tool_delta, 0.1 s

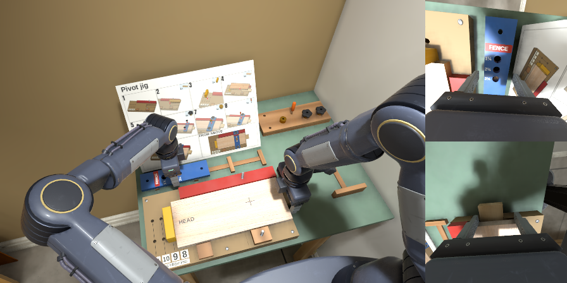R 189 769 331, 1 100 0, 23 0 -97, 80. L -157 768 423, 0 100 0, -23 0 97, 76. Base. Camera 1673, -3 82 57, 100 4 0

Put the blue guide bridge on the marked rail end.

R497499500500499500499 L500500505500499500500 B500500500
